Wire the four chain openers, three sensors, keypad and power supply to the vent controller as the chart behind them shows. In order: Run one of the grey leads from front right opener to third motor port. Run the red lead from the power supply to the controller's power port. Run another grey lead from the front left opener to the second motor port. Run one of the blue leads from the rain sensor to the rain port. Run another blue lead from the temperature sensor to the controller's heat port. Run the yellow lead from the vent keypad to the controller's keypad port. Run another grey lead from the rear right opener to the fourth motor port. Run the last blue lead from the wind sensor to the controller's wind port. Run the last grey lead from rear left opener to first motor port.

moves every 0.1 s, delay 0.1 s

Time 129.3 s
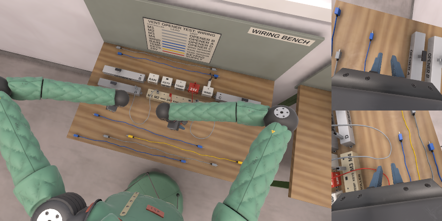C574 R524792309554583484472500404025e606692294 L411791344446583517529499596025e333682320

R516515469494500481500e467496520 L484514480506501518500e527515518
R516514470495500483500e473505515 L485514480505501517500
R515514470496501487500e484515507 L487514480503500513500
R514514472497501491500e493516502 L489513481502500509500
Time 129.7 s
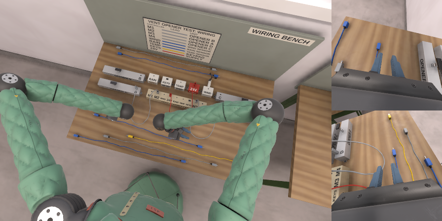C574 R531798297574564478471500404025e595693301 L404798336427564523530500596025e342689326

R510511479499500496500 L491510485
R505506487 L495506490
R502503493
R501500497 L499500498
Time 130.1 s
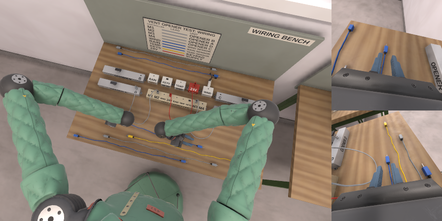C574 R535803288578557476471500404025e594698301 L400803330422558524530500596025e345694327

L500499499
hold
R502501498 L500499499
R508505497 L494504501
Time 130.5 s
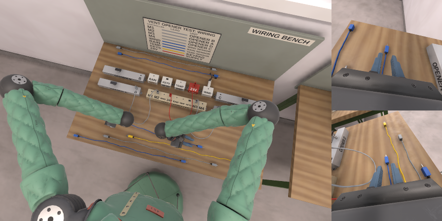C574 R536804288578557476471500404025e594698300 L400804329422558524530500596025e344694327

R515510495500499500500 L486509503
R521515493 L479514506501500501500
R524517491500499500500 L477516507
R521514493 L481513505
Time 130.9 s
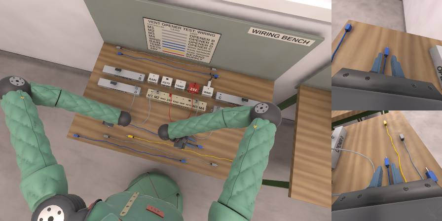C574 R541808286579557477472500404025e598700298 L394808331422557524529500596025e341695325

R515509495 L486508503
R508504497 L493504502
R503501498 L498501500
hold
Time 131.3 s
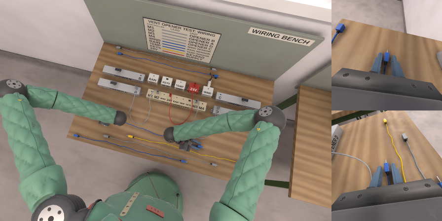C574 R548813284579557477472500404025e602701296 L388813333421557524529500596025e338696322

R501499499500500500475 L501498499500500500475
hold
hold
hold
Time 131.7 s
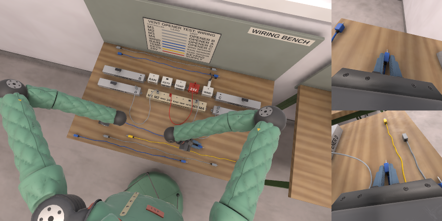C574 R548813284579557477472500404013e602701295 L388813333422557524529500596013e338696322

hold
R500500499
L500499499e505498504
hold
L501499499
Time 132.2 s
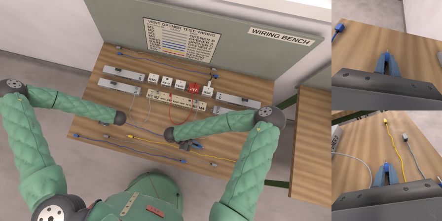C574 R548813284579557477472500404013e602702296 L388813333422557524529500596013e338696323

hold
hold
R500494499e499494502 L501492498500500499500
R499487500501500502500 L503483499499500498500
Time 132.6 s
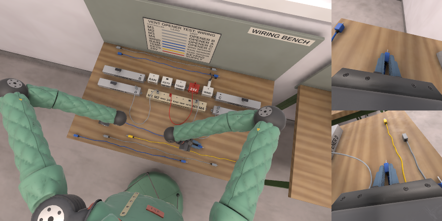C574 R548813284579557477472500404013e602702296 L388813333421557524529500596013e339696323

R497477502502500506500 L508472501498500495500
R495469504503500510500 L515464503498500491500
R493466508504500514500 L522461506497499486500
R490465512505500517500 L527461508495499483500e481477487
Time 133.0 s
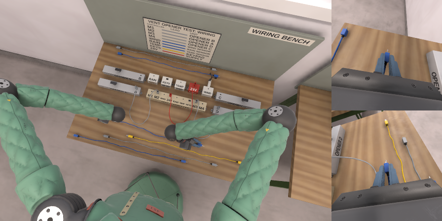C574 R546803286572566479473500404013e607694294 L392801335428566522529500596013e333689320

R487467516505500518500 L532466513494499482500e487480491
R486472520505500518500 L536474517495500482500e495486497
R484478526505500519500 L540482520495500481500e500492500
R483481531505500519500 L544485523494499481500e504495504
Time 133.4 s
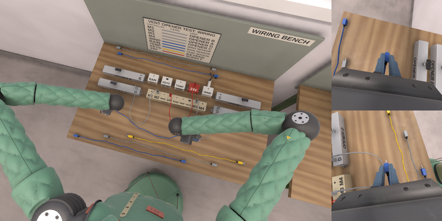C574 R540790294552584485473500404013e619682285 L406788341448584516529499596013e326680315

R481483534506500519500 L546486525494499481500e508498507
R481485534506500519500 L545487524495500481500e510498508
R481484534506499520500 L545486523495500481500
R481484534506499520500 L545485524495499481500
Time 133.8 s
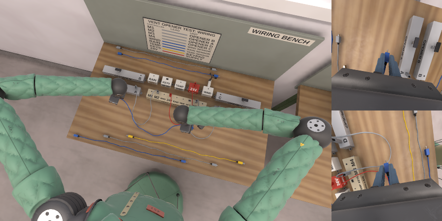C574 R532783309526596492473499404013e626679278 L426783352474596508528500596013e328678316

R481485534505500519500e510506490 L545486523495499480500
R481485534505500519500e507508492 L545487524495499480500
R483488536506500519500e508513491 L543489528495499481500
R486492538506500520500e507519491 L541491531494500481500
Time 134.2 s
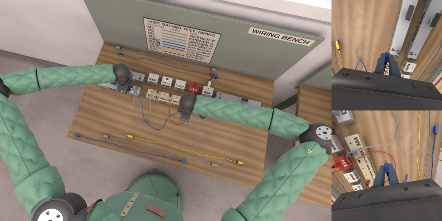C574 R523776324498600500474499403013e631680273 L445777363502600500526500596013e332680319

R489496539505500520500e505521493 L539496534494500481500
R491499540506500519500 L537499537495499481500
R493500541506500519500 L535500537495499481500
R493501540506500520500 L534500538495499480500e524528513
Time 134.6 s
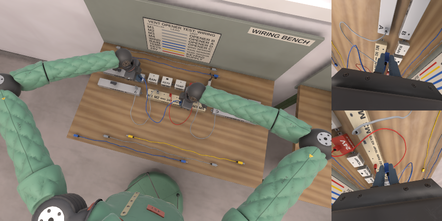C574 R518775342471595507475499403013e635687269 L461775379529595491526501597013e338685323

R493507534505500518500 L531506535496499482500e526529513
R495514527505500516500 L527512529496499484500e527533512
R496523518504500512500 L521521522497499488500e526534510
R498526510502501507500 L514527515499499493500
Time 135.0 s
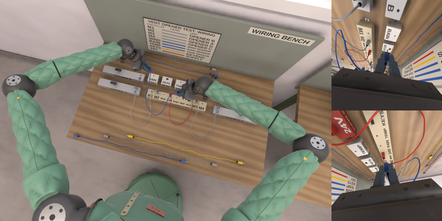C574 R516779357448584513475500403013e635699267 L474779394552584485525501597013e346696327

R499522504501501503500 L508524507
R500513502 L503516502
L501506499500500500500
hold
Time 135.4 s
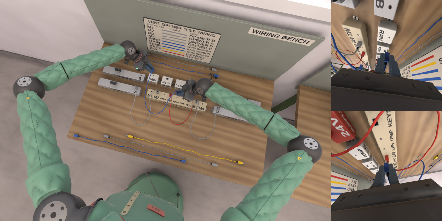C574 R515787359444582514475500403013e634707266 L477788397556582485525501597013e351704329

R500499498
hold
R500500499 L500500499
R500505499e494506505 L500505499
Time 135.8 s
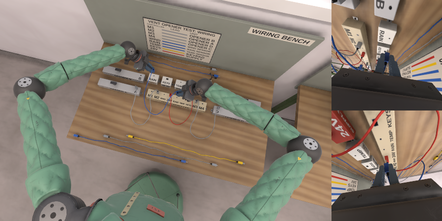C574 R515787359445582514475500403013e634708266 L477788397556582485525501597013e351704329

R500512499e493509505 L500511499
R501519499e493513504 L500518499
R501523498500500501500e492517504 L500522499
R501519498 L500519499501500499500
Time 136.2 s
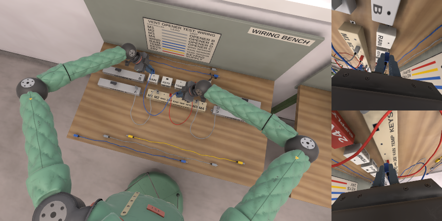C574 R515794359444582514475500403013e633709267 L476795397556582485525501597013e352707329

R501513499 L500513499
R501506499 L500507498
R500503498 L500502498
hold
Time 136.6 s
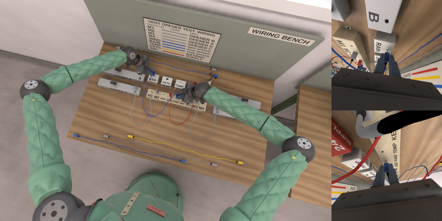C574 R515799359444581514475500403013e632713267 L476800397556581485525500597013e353711328

hold
hold
R500503498500500499500 L500502499
R500506498 L500505499500500501500
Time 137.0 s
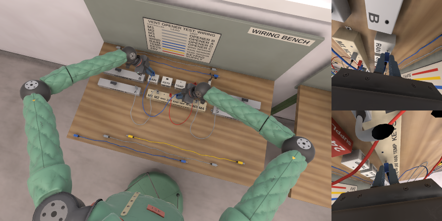C574 R515799359444581514475500403013e632714266 L476800397556581485525500597013e353711328

R500509499 L501509499e513504505
R500510499499500499500 L501510499e513504505
R500510499 L501509499501500502500e512507504
hold
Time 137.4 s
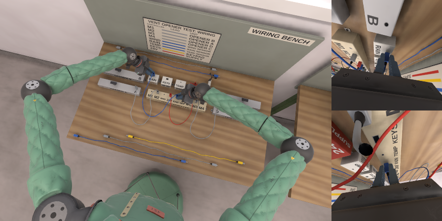C574 R515802359444582515475500403013e631715267 L476802397557581485525500597013e354711329

R500502499 L500501499500500501500
R500499499500500500500 L500498499500500500500
R500498499 L500497499
hold
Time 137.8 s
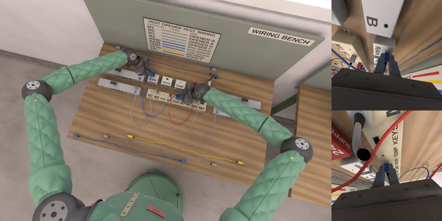C574 R515802359444581514475500403013e631715267 L476803397556581485525501597013e354712329

hold
R500498498
hold
hold
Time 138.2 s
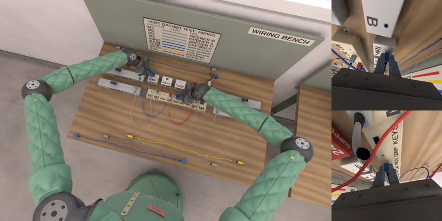C574 R515802359444582515475500403013e631715267 L476803397556582485525500597013e354712329

hold
R500498498500500500512 L500497499500500500512
hold
hold
hold
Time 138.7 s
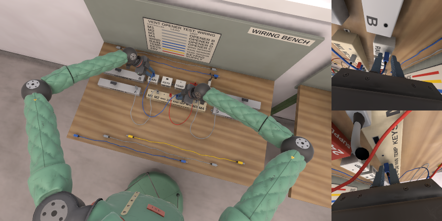C574 R515802359444582515475500403024e631715266 L476802397556581485525500597025e354712329

R501497499 L500497499
R503495499 L497494500
R507490498 L493488501
R511485496500500499500 L489481502
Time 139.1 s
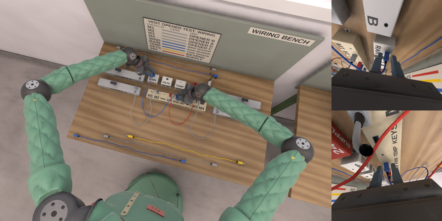C574 R515801359444582515475500403025e632714266 L476802398556582485525500597025e353711329

R513480496499500497500 L486476503501500503500
R514478497498500493500 L485473505502500507500
R513478500497499489500 L487473506503500511500e509475510
R512478504496499485500e488471523 L488472508504500515500e514468513
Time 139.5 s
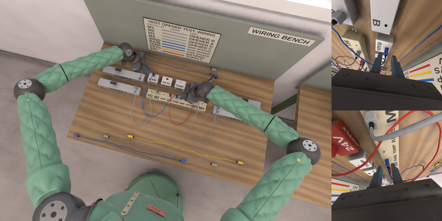C574 R520794358448585513475500403025e635709265 L470793399552584486525500597025e349705328

R511477508495500482500e482468529 L488473510505500518500
R510478509495500481500e478468531 L487477512505500519500
R510479510495500481500e476471530 L485482515505500520500
R511482512495500480500 L481489519505500520500
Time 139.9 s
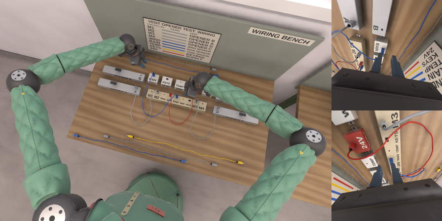C574 R525785361470595507475500403025e630694273 L464782404530595492525500597025e353691332

R513487515495500480500 L478494522505500520500
R515493519495500480500 L476499523505500520500
R516496521495500480500 L476499525505500520500e537491515
R516497522495500481500 L476500525505500520500
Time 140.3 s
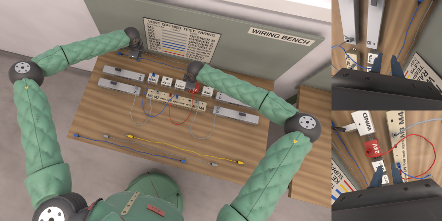C574 R531780368498600500475500403025e619684285 L455780414502600499525500597025e361683336

R516497522495500481500 L477498525506500520500
R517497522495500480500 L476499524506500520500
R516496522495500480500e452494530 L476498524505500520500
R516496522495500480500e451498528 L478500523505501520500e543504512
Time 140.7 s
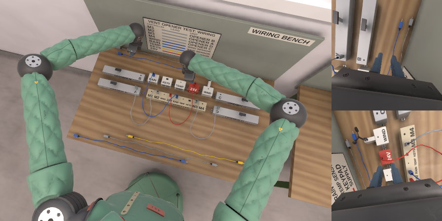C574 R538779378526596493475499403025e605678295 L444780425474596507524500597025e372678340

R516495522496499480500e451504526 L481504521505501520500e544507512
R516496522496499480500e450508525 L484510516506500520500e546514511
R516496521495500481500e449513523 L488518509506500519500e545526509
R515495521495500481500e447516521 L492523506505500519500e541539505
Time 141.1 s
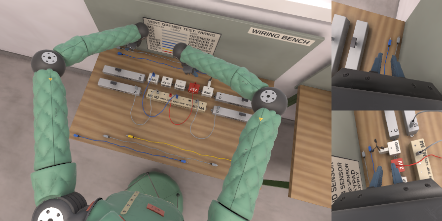C574 R544778388553584486475500403025e587676305 L435782435448584513525500597025e385678344

R514495522496499481500e446519520 L494526504505500519500e545545505
R514495523496499482500e446523518 L494529502505500518500e543548502
R513495521497500485500 L495526502504501515500e538550500
R511495519498500489500 L496527501503501511500
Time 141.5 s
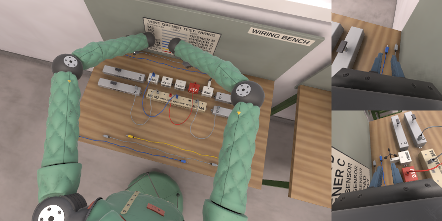C574 R551776398573566481475499403025e570678312 L432793438428566518524500597025e398690345

R509495515499500494500 L498521501502500507500
R507498509 L499513500
R504499504 L500506498
hold
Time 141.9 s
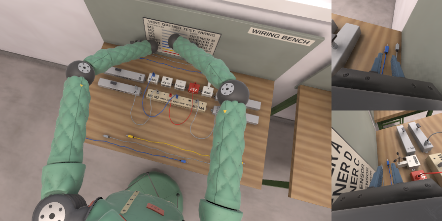C574 R554775406579557479474500403025e561683314 L431803439420557520524500597025e405701345

R501498499500499500500
R501499498
hold
L498500500
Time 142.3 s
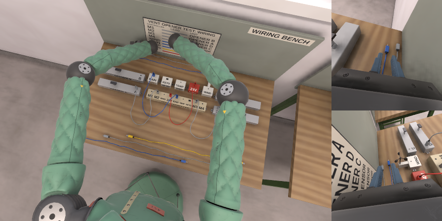C574 R554775406579557480475500403025e560683314 L430804439421557520525500597025e405701345

L492504502
L484509504
L477514505
L475515505e503533493
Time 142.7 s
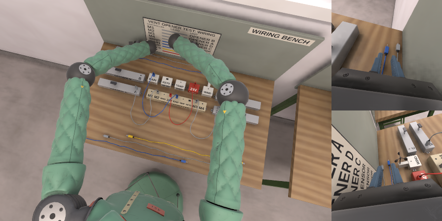C574 R554775406579557480475500403025e560683314 L427806440421557520525500597025e404703344

L479513504
L486509502
L494502500
hold
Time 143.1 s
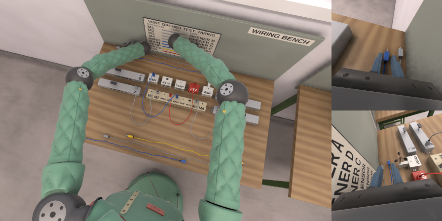C574 R554775406579557480475500403025e560683314 L418813443421557520525500597025e401710343

hold
L500498499
L500498499500500500475
hold
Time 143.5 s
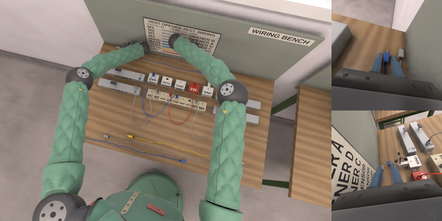C574 R555775406579557480475500403025e560683314 L417813443421557520525500597025e400710343

hold
hold
hold
hold
L500498498
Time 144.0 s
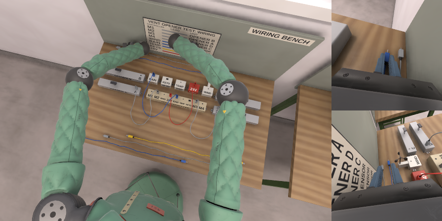C574 R554775406579557480475500403025e560683314 L418813443421557520525500597013e400710343

hold
L500499498
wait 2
R496506500 L496495499
R492515501 L489490500
R487528502 L477486503
